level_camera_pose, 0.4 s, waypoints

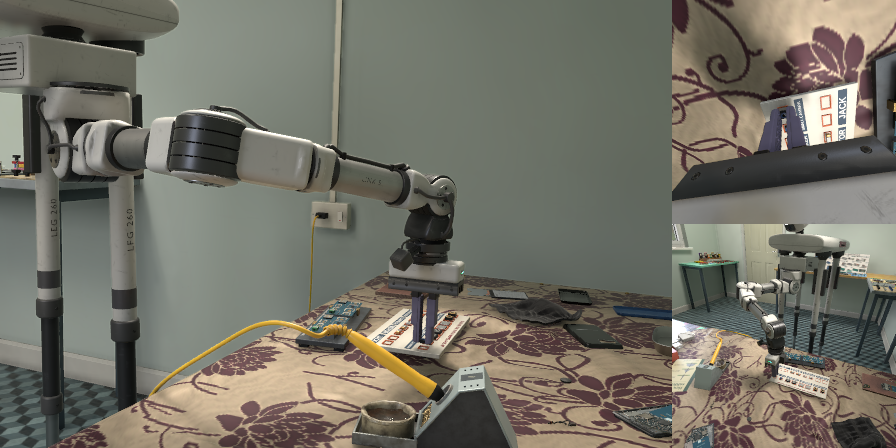R 151 293 998, 1 100 0, -93 1 38, 9. Base. Camera 332, 0 12 99, 100 -4 0
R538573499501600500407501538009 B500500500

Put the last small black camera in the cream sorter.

R538575500501600500407501538000
